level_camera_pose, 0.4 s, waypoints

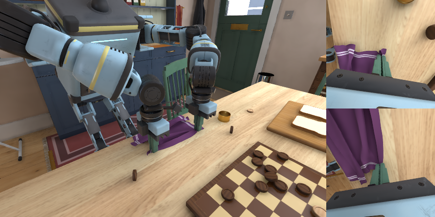R -34 375 416, 1 100 0, 60 0 -80, 2. L 135 375 533, 1 100 1, 59 1 -81, 2. Base. Camera 388, 0 48 88, 100 1 0
R491594354501600500560500420002 L534594383501600501559501419002 B500500500

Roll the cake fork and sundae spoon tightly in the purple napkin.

R491589352501600501560500420003 L536589383501600501559500419002
